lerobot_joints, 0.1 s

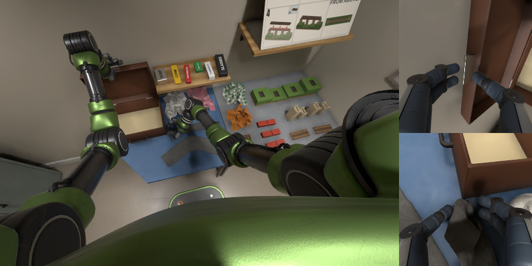R joints -14 22 52 42 -96 0, 535 51 50, 21 63 -75, 98 -13 16, 40, tips 0 -29 146, 12 28 147, -12 28 147. L joints 3 38 81 0 -113 -3, 777 249 358, 73 1 -68, -68 0 -73, 21, tips 0 20 145, 12 -18 146, -12 -18 147. Torso joints 756. Base. Camera 94 -14 938, 40 -10 -91, -24 -97 0
{"right_j1.pos": -14.3, "right_j2.pos": 21.5, "right_j3.pos": 52.0, "right_j4.pos": 42.1, "right_j5.pos": -96.2, "right_j6.pos": -0.1, "right_grip.pos": 32, "right_thumb_x.pos": 0.0, "right_thumb_y.pos": -28.7, "right_thumb_z.pos": 145.7, "right_index_x.pos": 11.5, "right_index_y.pos": 28.2, "right_index_z.pos": 146.9, "right_middle_x.pos": -11.5, "right_middle_y.pos": 28.2, "right_middle_z.pos": 146.7, "left_j1.pos": 2.6, "left_j2.pos": 38.3, "left_j3.pos": 81.5, "left_j4.pos": -0.1, "left_j5.pos": -112.7, "left_j6.pos": -2.6, "left_grip.pos": 16, "left_thumb_x.pos": 0.0, "left_thumb_y.pos": 19.6, "left_thumb_z.pos": 145.3, "left_index_x.pos": 11.5, "left_index_y.pos": -17.9, "left_index_z.pos": 146.2, "left_middle_x.pos": -11.5, "left_middle_y.pos": -18.2, "left_middle_z.pos": 146.6, "t1.pos": 755.9, "forward.pos": 0.0, "left.pos": 0.0, "turn_left.pos": 0.0}

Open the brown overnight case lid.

{"right_j1.pos": -14.3, "right_j2.pos": 21.5, "right_j3.pos": 52.0, "right_j4.pos": 42.1, "right_j5.pos": -96.2, "right_j6.pos": -0.1, "right_grip.pos": 32, "right_thumb_x.pos": 0.0, "right_thumb_y.pos": -28.1, "right_thumb_z.pos": 145.7, "right_index_x.pos": 11.5, "right_index_y.pos": 28.3, "right_index_z.pos": 146.8, "right_middle_x.pos": -11.5, "right_middle_y.pos": 28.3, "right_middle_z.pos": 146.6, "left_j1.pos": 2.6, "left_j2.pos": 39.3, "left_j3.pos": 79.7, "left_j4.pos": -0.1, "left_j5.pos": -111.9, "left_j6.pos": -2.6, "left_grip.pos": 17, "left_thumb_x.pos": 0.0, "left_thumb_y.pos": 19.7, "left_thumb_z.pos": 145.3, "left_index_x.pos": 11.5, "left_index_y.pos": -18.3, "left_index_z.pos": 146.3, "left_middle_x.pos": -11.5, "left_middle_y.pos": -18.1, "left_middle_z.pos": 146.4, "t1.pos": 755.9, "forward.pos": 0.0, "left.pos": 0.0, "turn_left.pos": 0.0}
